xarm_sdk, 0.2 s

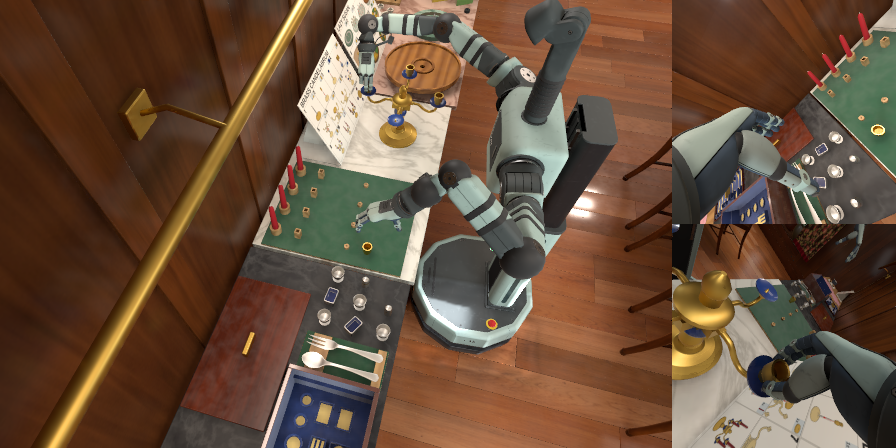R 552 -324 222, -1 0 -100, -9 100 0, 27, tips 13 18 105, 20 57 106, 5 57 106, -8 34 55. L 424 369 355, 0 0 -100, -100 -1 0, 81, tips 13 10 103, 18 -89 104, 3 -89 105, -11 -90 102. Base. Camera 388 1034 1344, 12 -55 -83, -98 -19 -2
right.set_servo_cartesian([551.8, -323.9, 221.9, -179.8, -0.3, -175.0])
right.set_gripper_position(281)
right.move_thumb(12.7, 17.7, 104.6)
right.move_index(20.1, 57.0, 105.8)
right.move_middle(5.4, 56.9, 106.1)
right.move_ring(-8.2, 33.9, 55.4)
left.set_servo_cartesian([423.9, 368.7, 354.6, -180.0, 0.2, -89.7])
left.set_gripper_position(850)
left.move_thumb(12.6, 10.3, 103.3)
left.move_index(17.7, -89.0, 104.3)
left.move_middle(3.4, -89.5, 105.3)
left.move_ring(-10.5, -90.1, 102.1)
base.move(0.0, 0.0, 0.0)

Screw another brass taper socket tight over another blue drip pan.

right.set_servo_cartesian([551.7, -324.0, 222.3, -179.9, 0.1, -178.7])
right.set_gripper_position(116)
right.move_thumb(13.2, 26.6, 102.6)
right.move_index(19.6, 52.4, 104.4)
right.move_middle(5.4, 52.4, 104.1)
right.move_ring(-8.2, 33.9, 54.5)
left.set_servo_cartesian([424.0, 369.0, 354.5, -180.0, 0.1, -89.7])
